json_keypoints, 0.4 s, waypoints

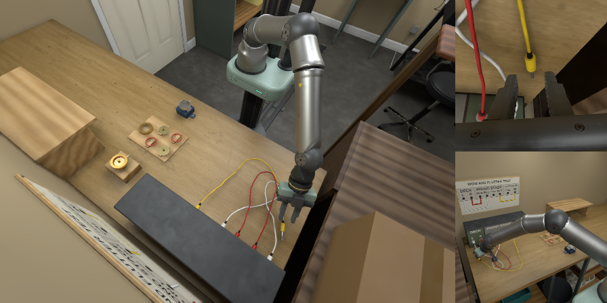R 627 492 53, 53 22 -82, -38 92 1, 30. Base. Camera 895 378 742, -45 -24 -86, -55 83 6
{"arm": {"points": [563.1, 464.7, 151.0, 636.2, 468.4, 52.7, 617.1, 514.8, 53.0]}, "base": [0.0, 0.0, 0.000]}

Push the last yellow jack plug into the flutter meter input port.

{"arm": {"points": [572.2, 469.9, 114.6, 646.0, 472.3, 16.6, 627.2, 518.9, 16.5]}, "base": [0.2, 0.0, 0.000]}
